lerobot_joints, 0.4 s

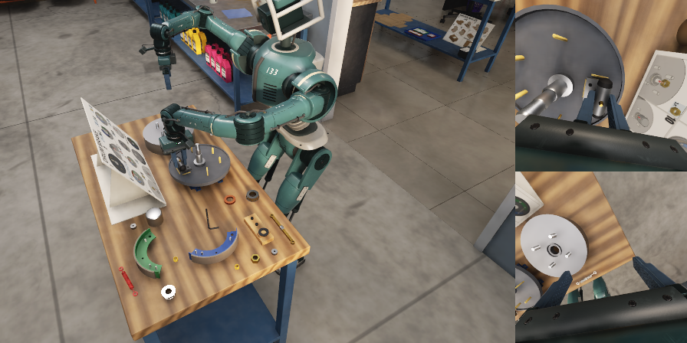R joints 135 73 -124 112 -75 95 -125, 385 -359 206, -1 0 -100, -33 -95 0, 110. L joints 96 17 -102 82 96 -80 153, 504 47 85, 2 0 -100, 100 -1 2, 23. Torso joints 391. Base. Camera 767 1065 947, -38 -64 -67, -87 50 1
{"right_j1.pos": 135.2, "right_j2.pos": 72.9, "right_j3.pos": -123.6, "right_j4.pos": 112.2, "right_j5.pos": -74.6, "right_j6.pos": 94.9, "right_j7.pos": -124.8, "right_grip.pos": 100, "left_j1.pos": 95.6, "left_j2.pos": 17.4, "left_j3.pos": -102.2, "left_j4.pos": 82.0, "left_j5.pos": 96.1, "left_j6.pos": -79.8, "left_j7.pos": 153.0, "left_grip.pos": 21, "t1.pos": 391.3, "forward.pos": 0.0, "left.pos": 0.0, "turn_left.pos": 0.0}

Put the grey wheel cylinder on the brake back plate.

{"right_j1.pos": 135.2, "right_j2.pos": 73.0, "right_j3.pos": -123.6, "right_j4.pos": 112.3, "right_j5.pos": -74.6, "right_j6.pos": 94.9, "right_j7.pos": -124.7, "right_grip.pos": 100, "left_j1.pos": 94.6, "left_j2.pos": 17.3, "left_j3.pos": -102.6, "left_j4.pos": 81.8, "left_j5.pos": 95.3, "left_j6.pos": -79.0, "left_j7.pos": 153.0, "left_grip.pos": 0, "t1.pos": 391.4, "forward.pos": -0.2, "left.pos": 0.0, "turn_left.pos": 0.0}
